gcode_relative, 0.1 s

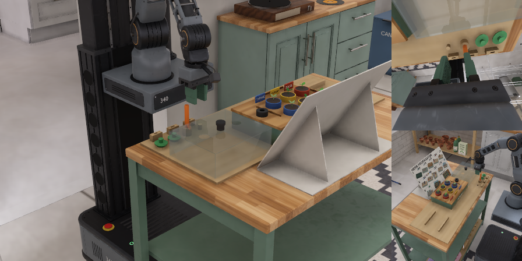R 439 -157 134, 0 0 -100, 0 -100 0, 30. Camera 1665 -1309 833, -66 62 -43, 69 73 -1

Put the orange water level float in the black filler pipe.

G91 G1 X-5.4 Y-5.7 Z-0.3
